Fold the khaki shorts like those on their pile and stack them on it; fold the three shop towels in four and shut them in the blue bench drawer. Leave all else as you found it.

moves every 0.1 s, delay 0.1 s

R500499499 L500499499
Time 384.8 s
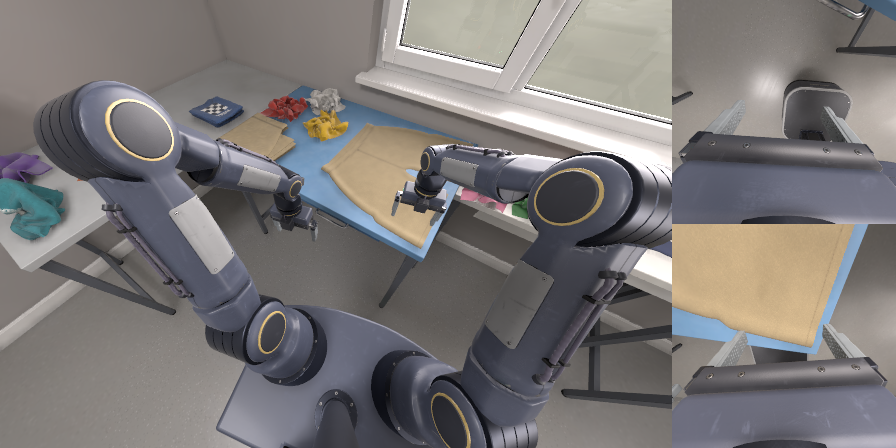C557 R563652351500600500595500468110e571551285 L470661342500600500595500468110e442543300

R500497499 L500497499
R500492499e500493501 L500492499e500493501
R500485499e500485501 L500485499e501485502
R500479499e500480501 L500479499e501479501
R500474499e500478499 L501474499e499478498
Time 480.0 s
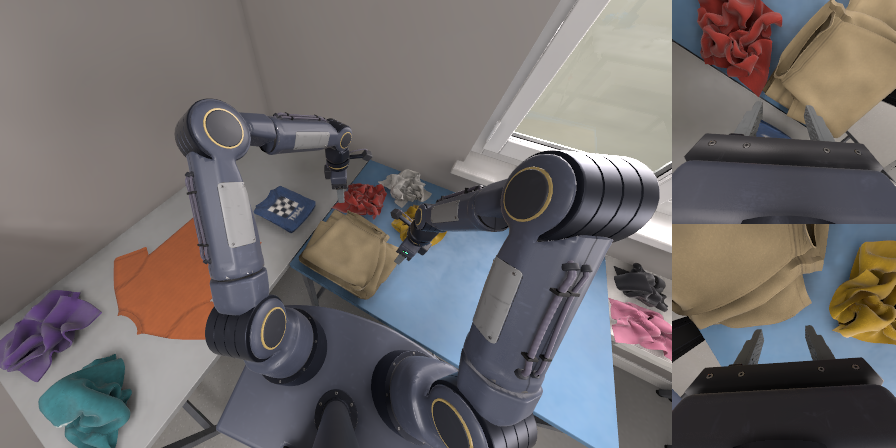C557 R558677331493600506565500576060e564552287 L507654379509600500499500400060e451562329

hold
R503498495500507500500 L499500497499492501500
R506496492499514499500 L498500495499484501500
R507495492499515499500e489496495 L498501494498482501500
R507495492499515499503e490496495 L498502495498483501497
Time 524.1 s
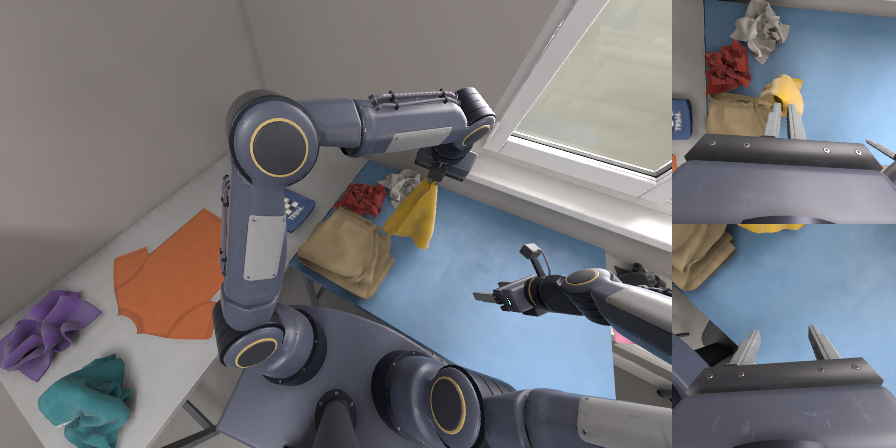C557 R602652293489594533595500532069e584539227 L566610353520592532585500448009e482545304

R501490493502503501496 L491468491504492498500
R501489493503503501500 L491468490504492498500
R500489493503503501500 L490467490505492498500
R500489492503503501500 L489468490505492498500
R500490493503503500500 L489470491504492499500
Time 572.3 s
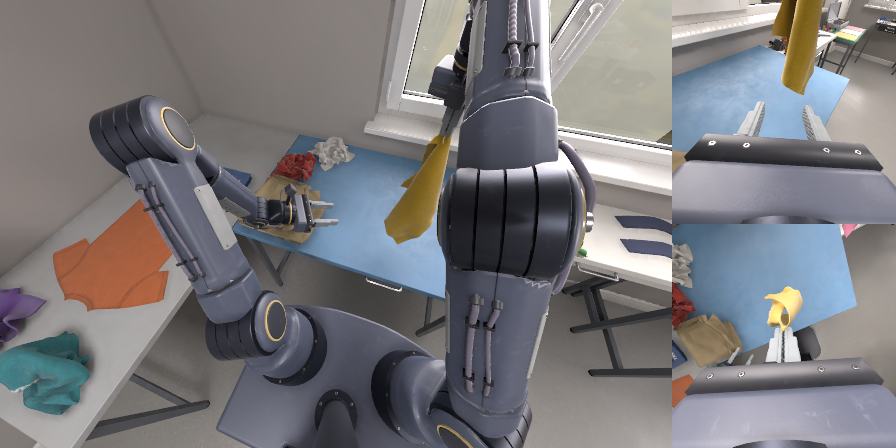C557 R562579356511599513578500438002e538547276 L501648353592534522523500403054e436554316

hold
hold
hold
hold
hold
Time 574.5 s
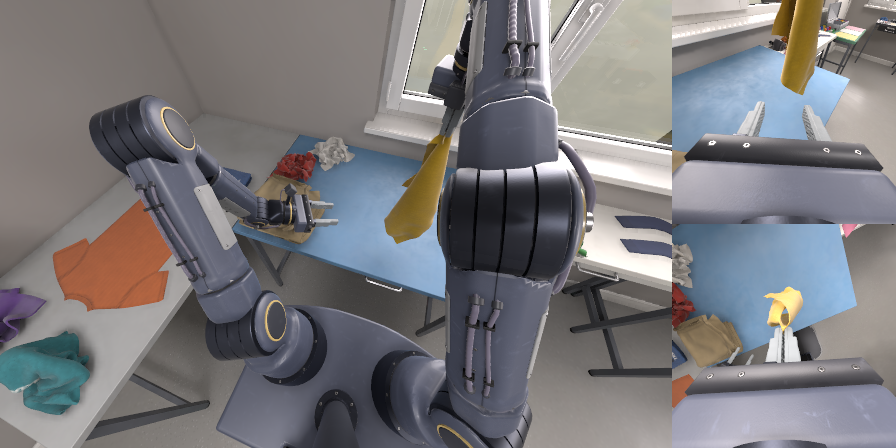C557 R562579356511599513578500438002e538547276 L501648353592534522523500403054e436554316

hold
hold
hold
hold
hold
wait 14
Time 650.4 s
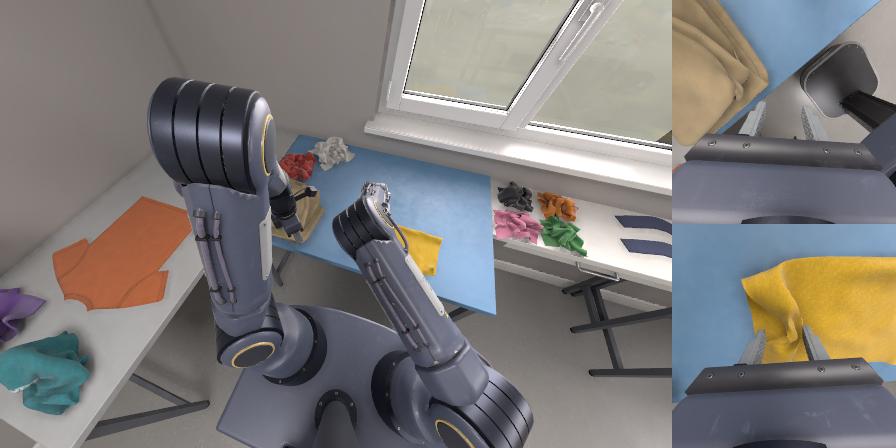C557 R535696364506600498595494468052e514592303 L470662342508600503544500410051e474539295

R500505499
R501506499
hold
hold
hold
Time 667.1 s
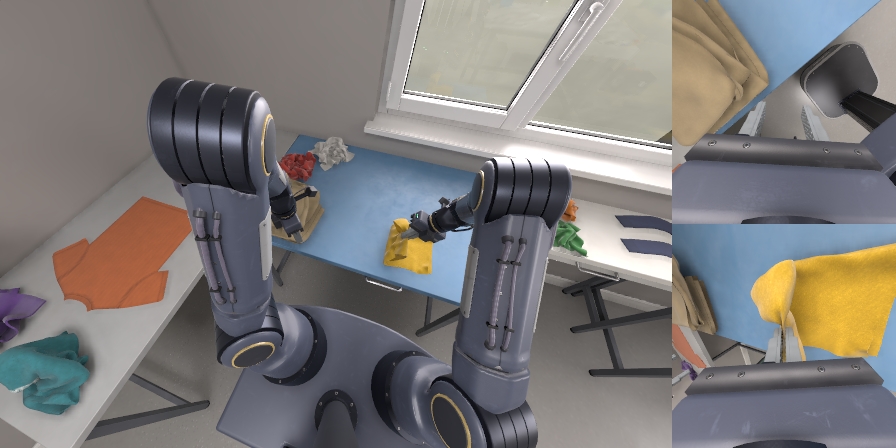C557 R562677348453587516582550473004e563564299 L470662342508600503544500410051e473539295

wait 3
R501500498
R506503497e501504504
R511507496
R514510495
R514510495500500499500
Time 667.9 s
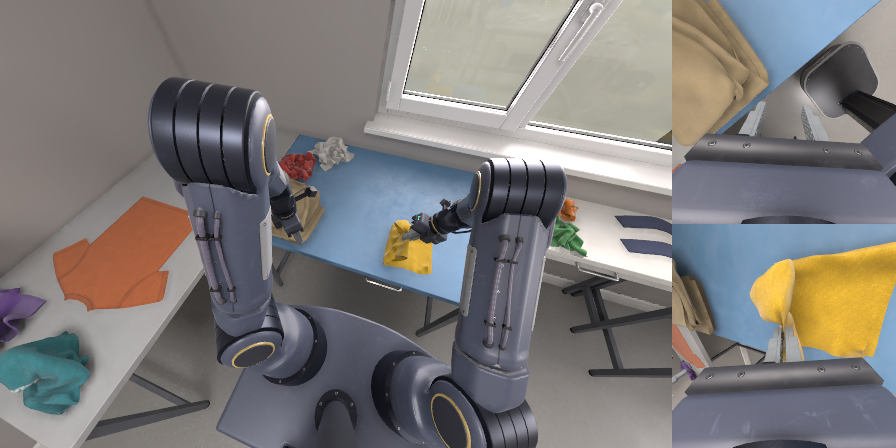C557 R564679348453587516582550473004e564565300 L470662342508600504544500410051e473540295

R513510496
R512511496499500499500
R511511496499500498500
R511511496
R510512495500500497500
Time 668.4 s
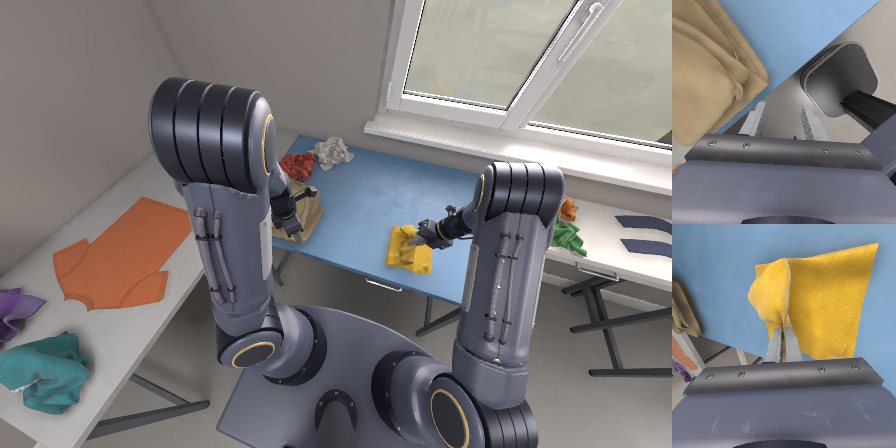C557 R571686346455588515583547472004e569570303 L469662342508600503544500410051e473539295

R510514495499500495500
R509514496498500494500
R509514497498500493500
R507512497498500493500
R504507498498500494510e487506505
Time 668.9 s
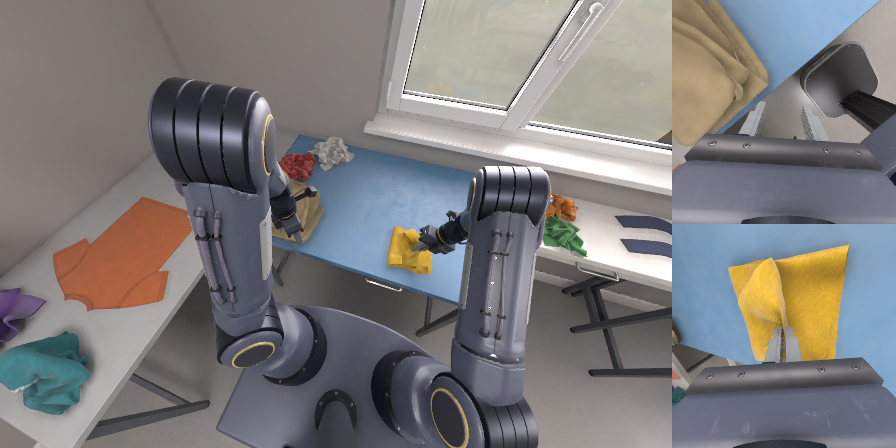C557 R576693344463592513587540471004e568573305 L469662342508600504544500410051e473539295

R502503498499500496505e488504504
R500500499499500497514e492501502
Re494500501
R500499499499500498524
R500498499499500496500
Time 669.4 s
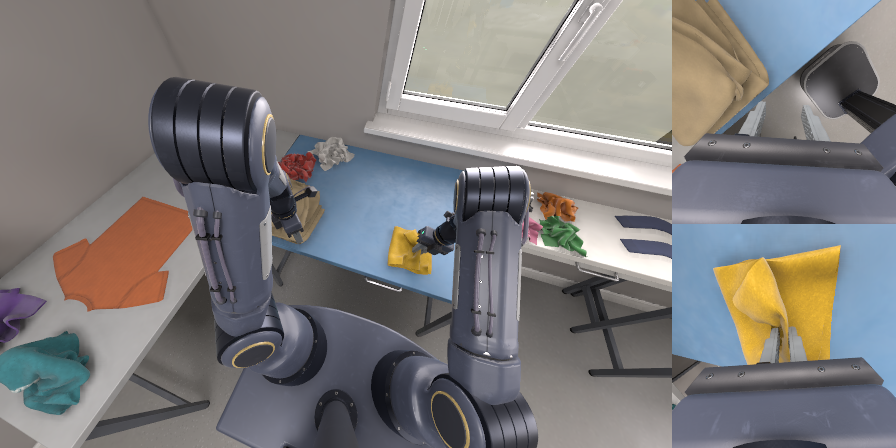C557 R577695343469595510590532470008e562575307 L469662342508600504544500410051e473540295

R500498499499500495533
R499498499499500495500
R499497499498500494517
R499496500497500493500
R498496500497500492513
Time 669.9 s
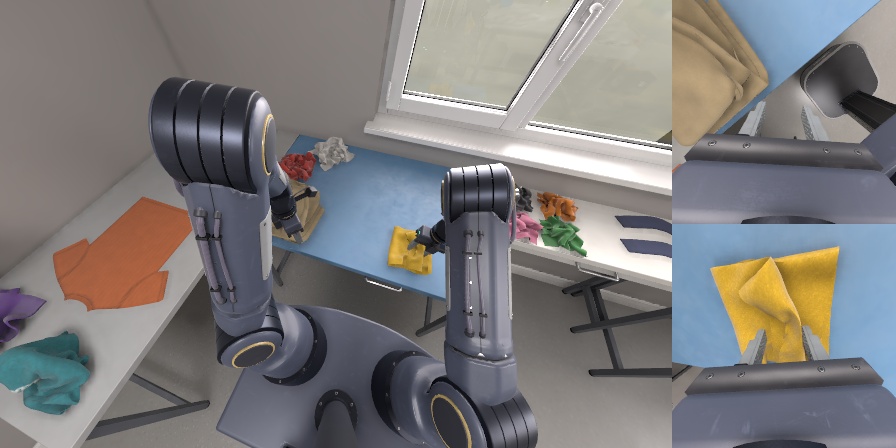C557 R577694343477597508592524469057e556574307 L469662342508600503544500410051e473540295

R498496500497501491500
R498495500497500490513
R498495500497500490500
R498495500497500490500
R499496499498500493500
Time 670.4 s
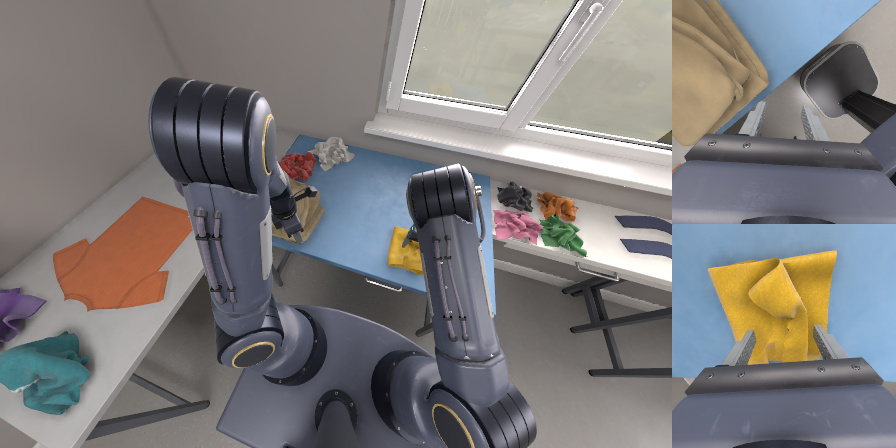C557 R576692344496600501595504468084e539576306 L470662342508600503544500410051e474540295

hold
R501500499
hold
hold
hold
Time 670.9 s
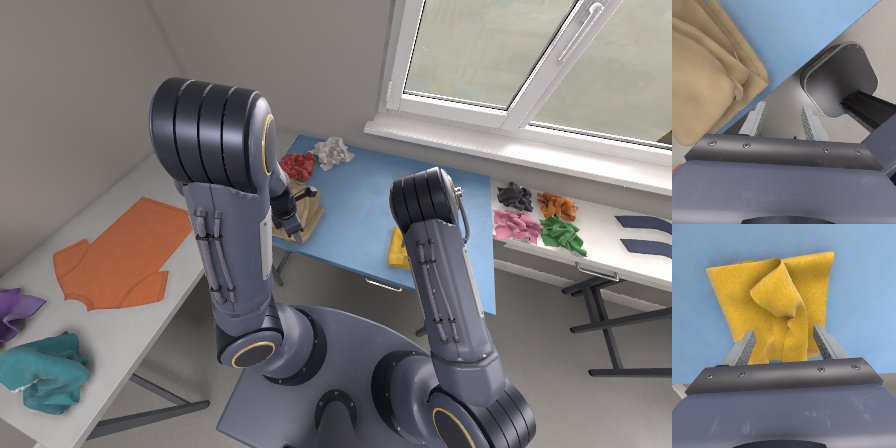C557 R576691344500600500595500468084e537576305 L470662342508600503544500410051e474540295

R500499499500500499494
R498498500498500493500
R496497501495500487488
R495496502495500485500
R497497502495500485483
R498498502496500487500
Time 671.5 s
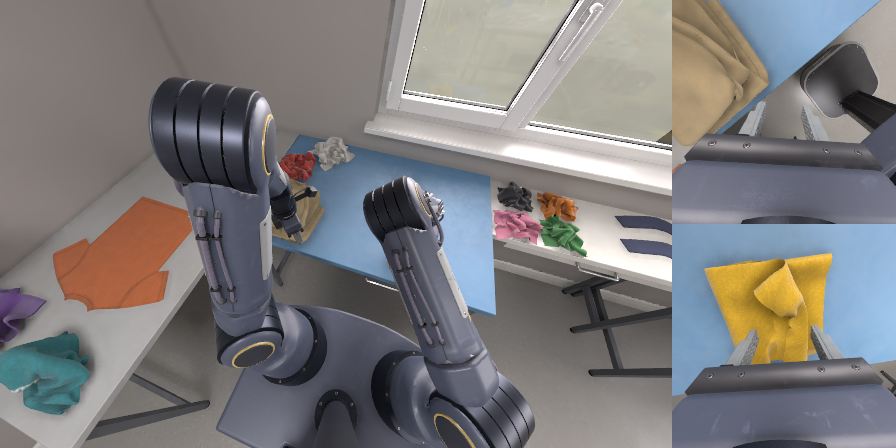C557 R575690345515599495594484468071e525581304 L470662342508600503544500410051e474539295

R499499501497500490494
R499499500498500493500e484516497
R500500500498500495500
R501503499
R502507498
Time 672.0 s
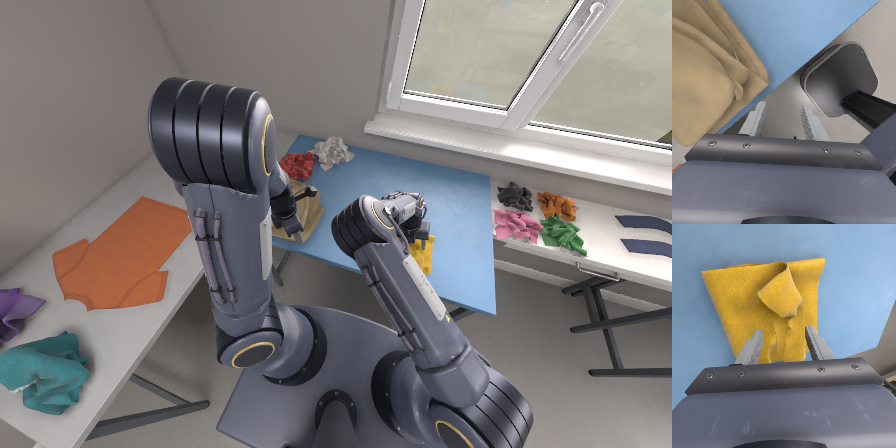C557 R574690346532594489589466470060e514590302 L470661342508600503544500410051e474539295

R502509498
R503509498
R505505497
R507501497
R509499496
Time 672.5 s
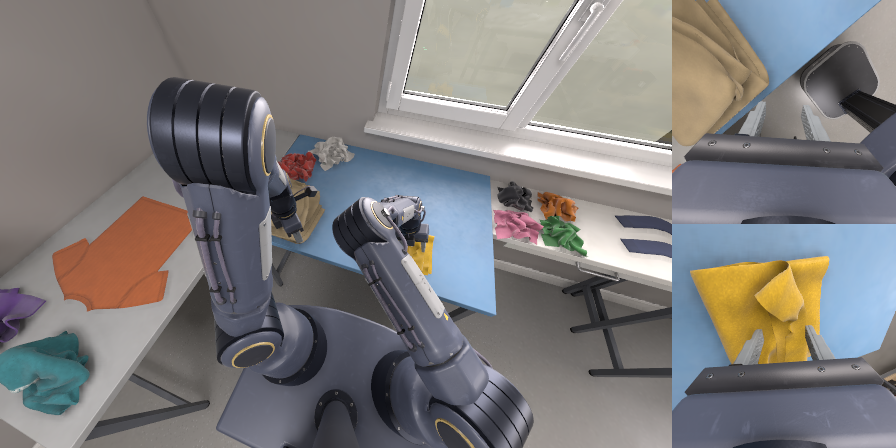C557 R575694345532594489589466470060e515593303 L470661342508600503544500410051e474539295

R512499495
R513499495
R514499495
R513499495
R513499494e505500503
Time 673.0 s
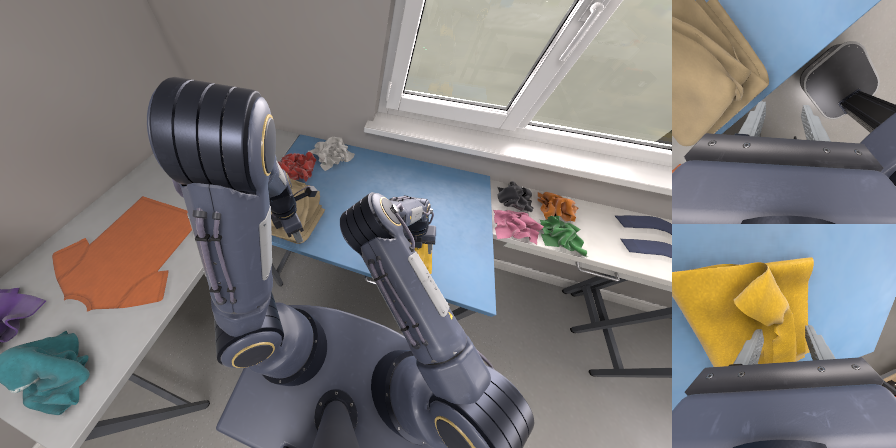C557 R582693343532594489589466470060e519591305 L470661342508600503544500410051e474539295

R513499494
R512499495
R511499496
R511499496
R511499495
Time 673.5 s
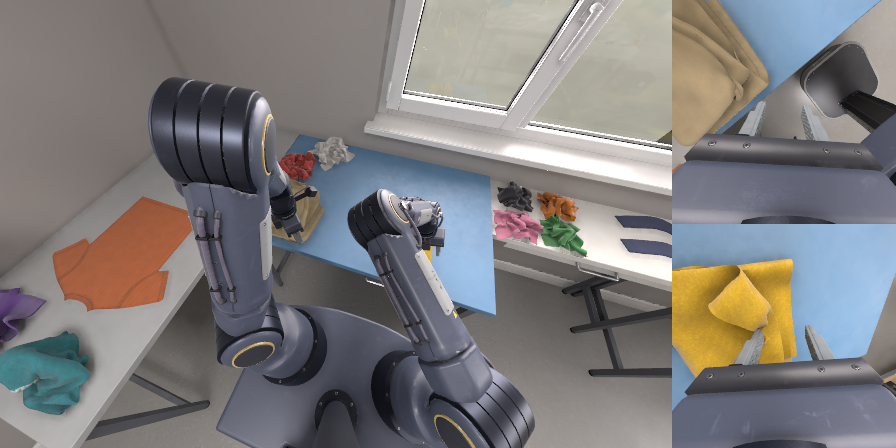C557 R588693341532594489589466470060e523590307 L470662342508600503544500410051e474539295

R511498495
R512499495
R513500495
R514500494
R514500495
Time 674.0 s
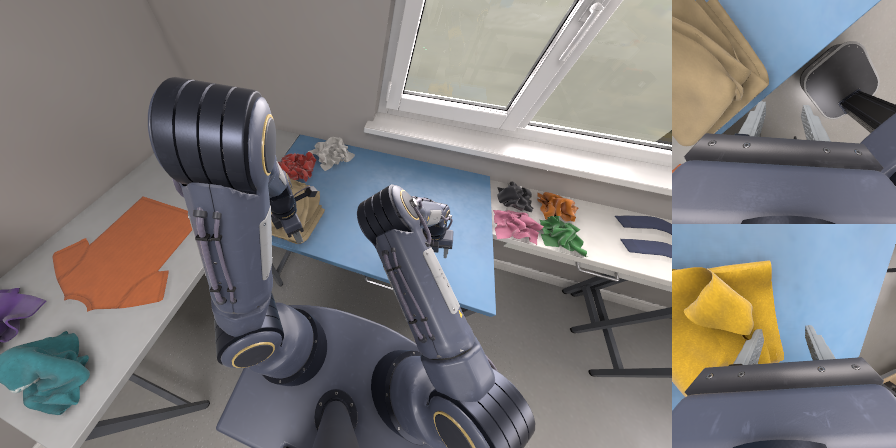C557 R594693339532594489589466470060e527589308 L470662342508600503544500410051e474539295

R514500495
R512500495
R509500496
R506499497e503500501
R503497498501500502500e504497500
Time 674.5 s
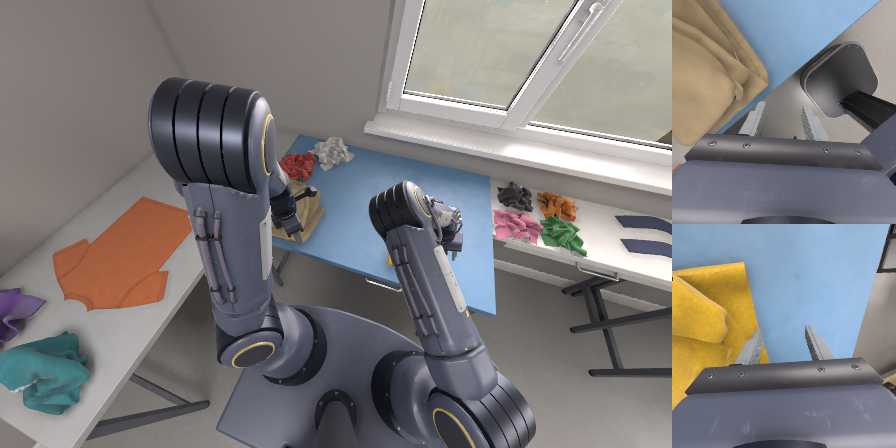C557 R600694337532594489589466470060e531588310 L470662342508600503544500410051e473539295

R501494498502500504500
R500490498502500506500
R499486498503500509500
R498482497504500512500
R497479496505500514500
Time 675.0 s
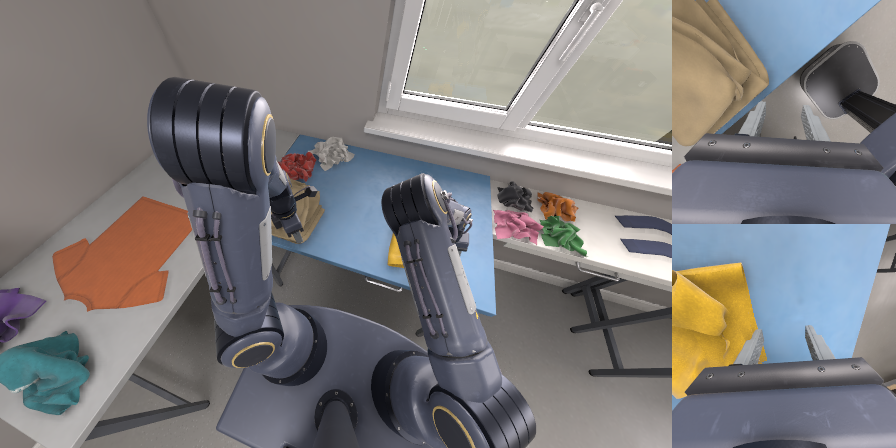C557 R601689336522597493592477469060e540578307 L470662342508600503544500410051e473539295

R497476497505500515500
R497476497505500514500
R498484498503500510500
hold
hold
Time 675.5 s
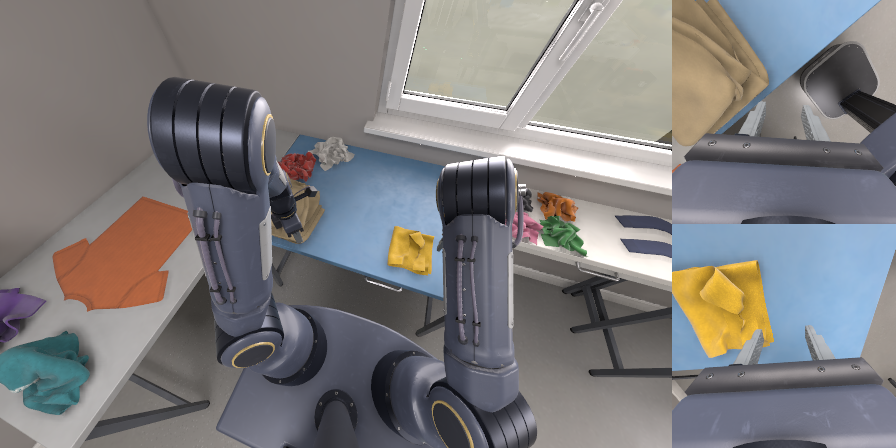C557 R599679335500600500595500468060e553566302 L469662342508600504544500410051e473539295

R499500499
hold
hold
R496500500500493500504
R491500502500486500507e496499499
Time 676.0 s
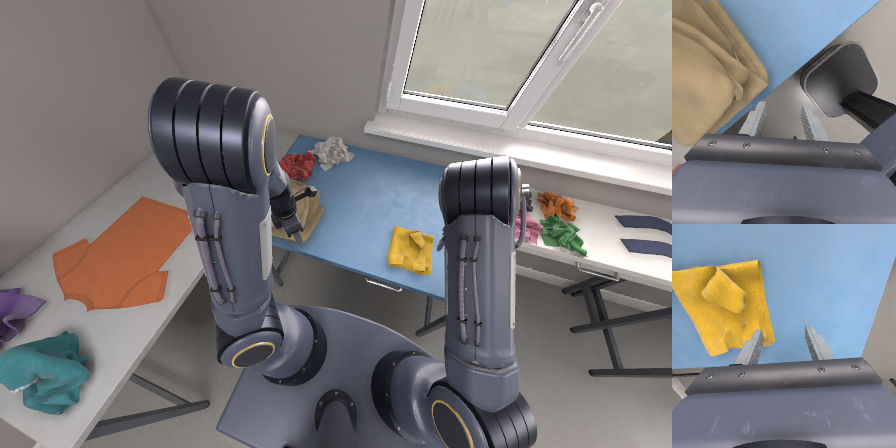C557 R598679335500600500596500472060e553566301 L470662342508600504544500410051e473539295

R489500503500483500500e496499499
R489500503500483500511e498498499
R490500503501483500500e499497498
R490500503501483500504
R490500503500483500500
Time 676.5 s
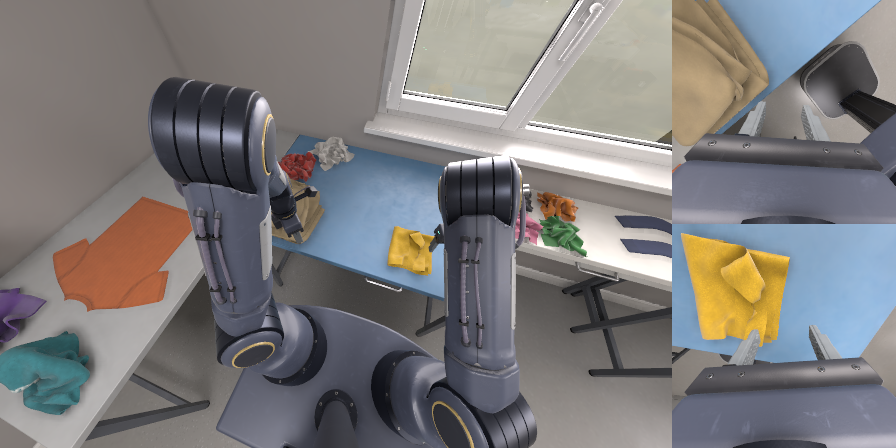C557 R593680337500600500600500503075e552565300 L470662342508600503544500410051e473539295

R490500503500484500504
R490501503500484500500
R490501502500484500503
R491501503500485500500
R491501502500485500504
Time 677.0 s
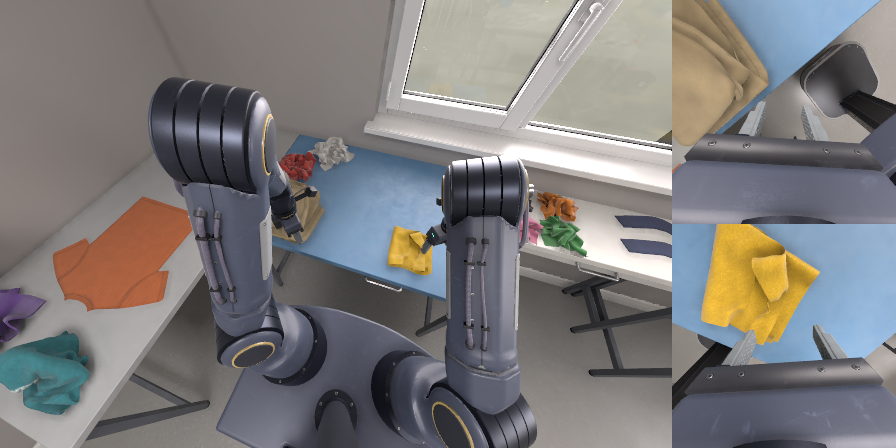C557 R588680339500600500595500532082e552564300 L470662342508600504544500410051e473539295

R491502502500485500500
R491502502500485500504
R492502503500485500500
R492501502500485500500e499501501
R492502502500485500500e498501501
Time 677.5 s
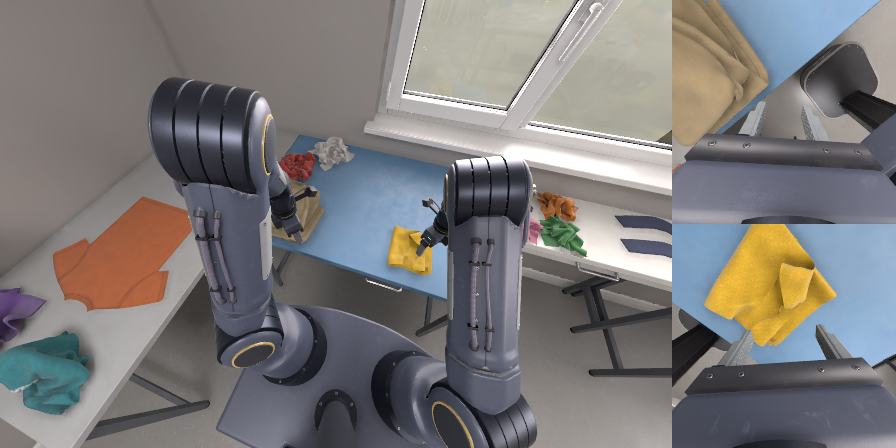C557 R583682341500600500583500555090e553564299 L470662342508600504544500410051e473539295

R490502502501484500500e500501501
R490503503501483500500e502502501
R491503503500483500500e502502502
R491504503500482500500e502503503
R491505503500482500500e502503503
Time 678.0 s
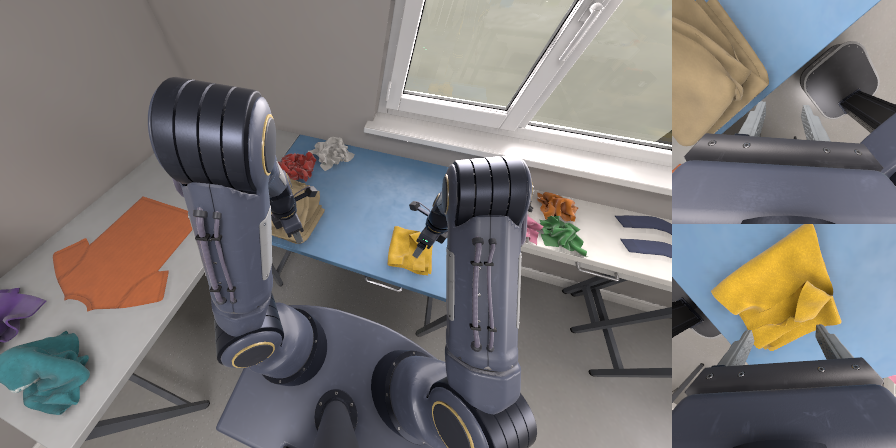C557 R578684343500600500559500581090e553565300 L470662342508600504544500410051e473540295

R491506502500484500500e502504503
R492506502500485500500e502504503
R493506502500487500500e502504503
R495506501500490500500e502505503
R496507500500492501500e501505504
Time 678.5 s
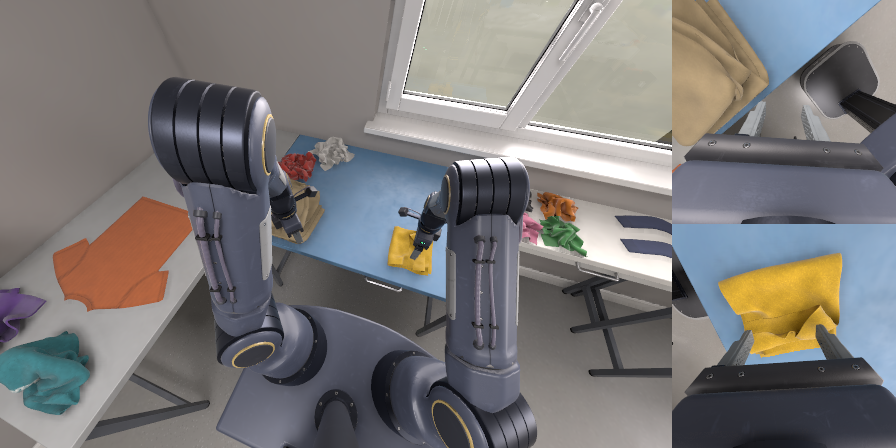C557 R574687344500600500536500593090e554566301 L470662342508600503544500410051e473539295

R498507500500495501500e501505504
R499508500e502506505
R499509499
R500509499501500500500
R501510499
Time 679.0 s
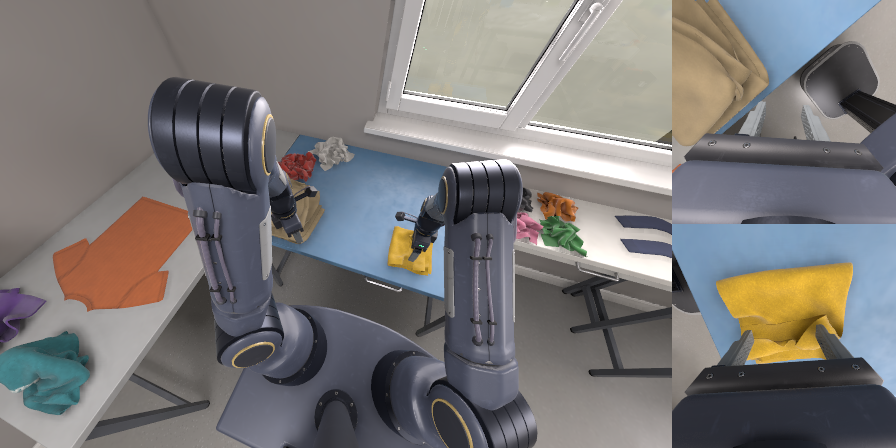C557 R573692345500600499532501595090e554569303 L470662342508600504544500410051e473539295

R501512499
R500512499
R500507499
hold
hold
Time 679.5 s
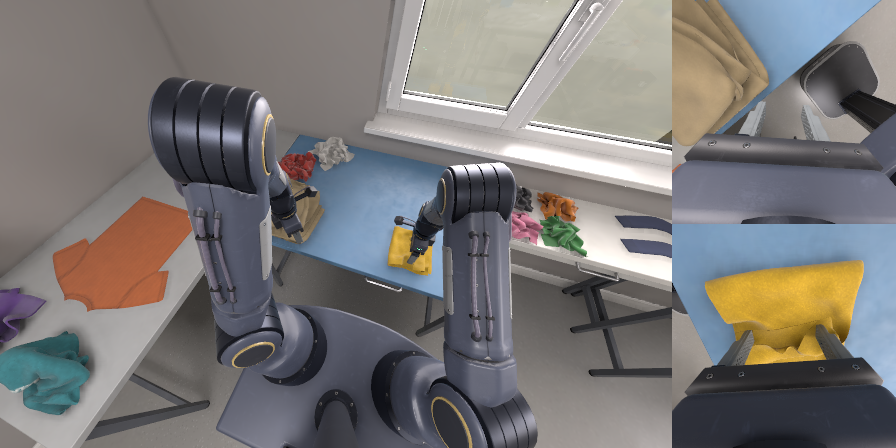C557 R573697345500600500532500595090e555572306 L470662342508600503544500410051e473539295

R505500497
R510500496
R512499495
R511499495
R511499496
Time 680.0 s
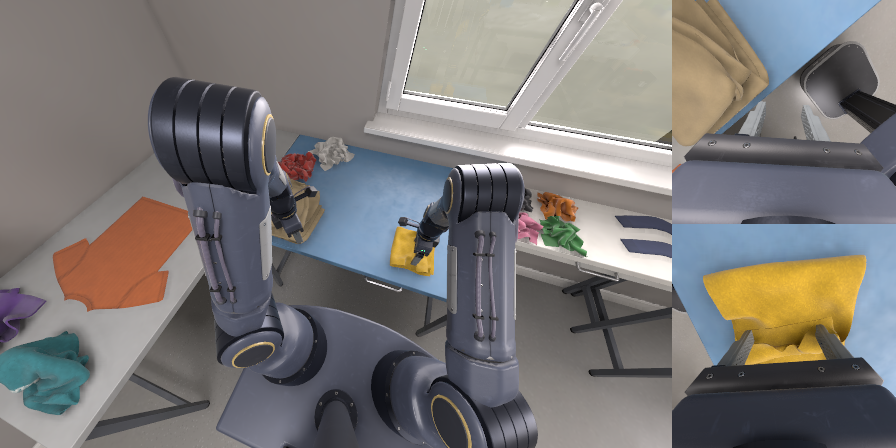C557 R578697343500600500532500595090e559572305 L470662342508600503544500410051e473539295

R511500496
R511500496
R511500495
R510500495
R510500495
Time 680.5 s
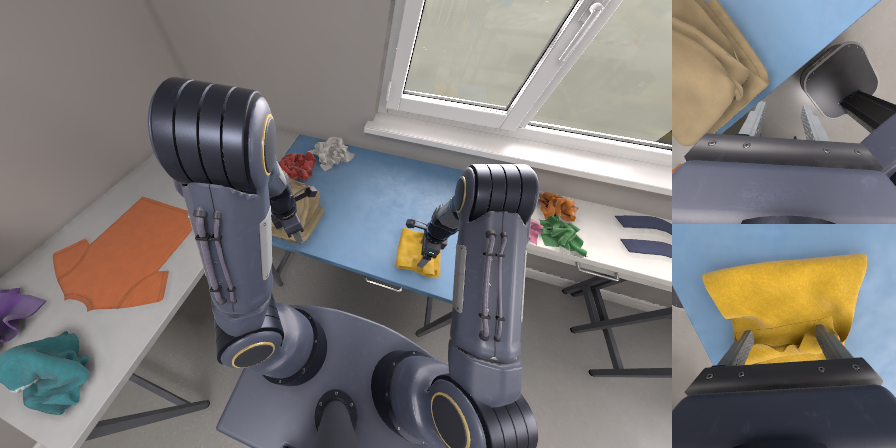C557 R584697341500600500532500595090e563572305 L470662342508600504544500410051e473539295

R510500496
R510500496
R510500496
R510500496
R509501496
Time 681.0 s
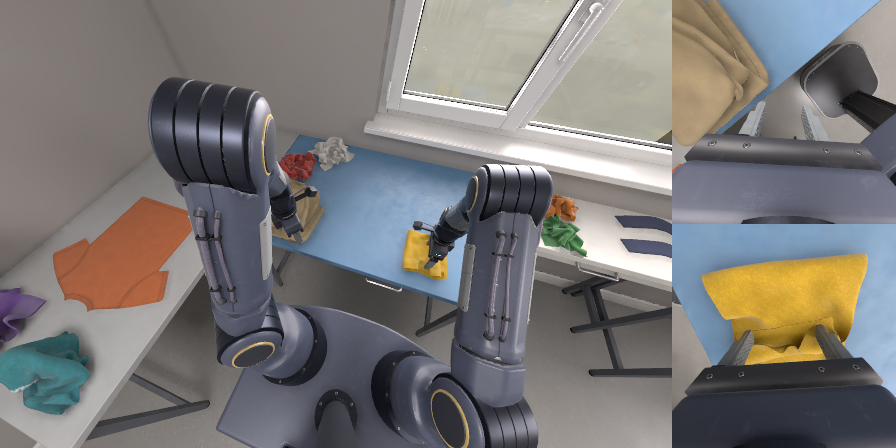C557 R589697339499600500532500595090e568572304 L470662342508600504544500410051e473539295

R509501496
R510501496
R509500496e502502501
R510500496e502502501
R510500495e505502500
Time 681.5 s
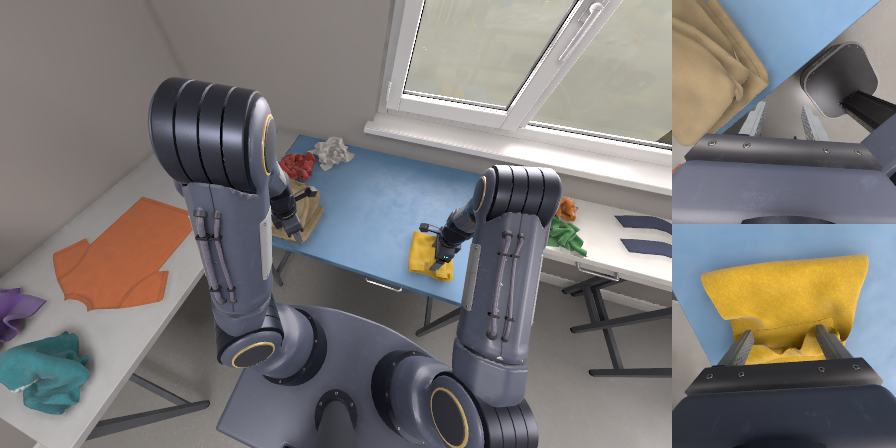C557 R594698338500600500532500595090e570572304 L470662342508600504544500410051e473540295

R510500495e507501499
R509500496e507501499
R509500497
R508500497
R507497496
